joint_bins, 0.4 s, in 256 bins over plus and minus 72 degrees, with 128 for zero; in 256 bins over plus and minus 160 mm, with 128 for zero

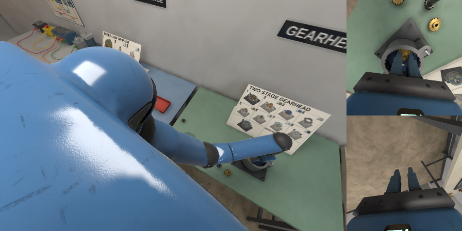R joints 60 12 93 0 -84 22, 333 -655 92, 18 -31 -93, 98 16 14, 22. L joints -28 32 66 0 -98 -1, 557 -43 98, 0 0 -100, 49 87 0, 17. Torso joints 819. Base. Head 52 57. Camera 74 55 852, 34 43 -84, 79 -61 0

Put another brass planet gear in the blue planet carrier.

128 128 128 128 128 128 60 128 128 126 128 130 128 23 128 128 128 128 128 128
